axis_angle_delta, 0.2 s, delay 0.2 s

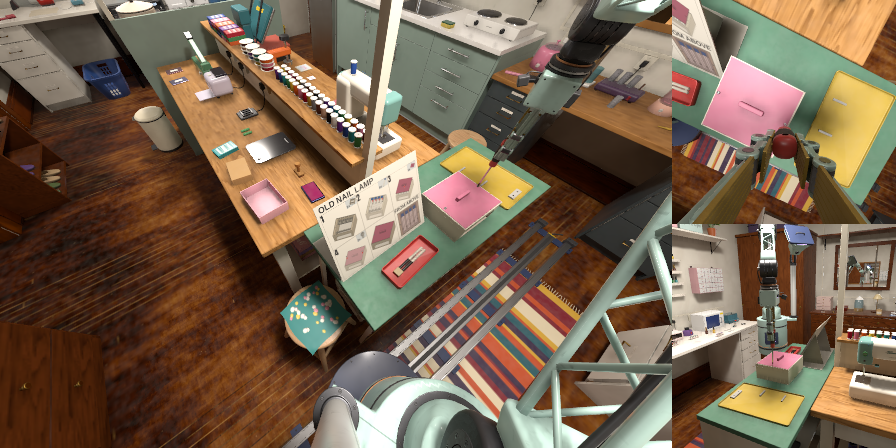R 862 61 1073, 0 0 -100, 99 -12 0, 31. Base. Camera 41 245 1565, 48 27 -84, 50 -87 0

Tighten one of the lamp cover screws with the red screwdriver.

position: 0.0 0.0 -0.3; rotation: 0.00 0.00 1.00 31.3; gripper: 0.0
base: 0.0 0.0 0.0
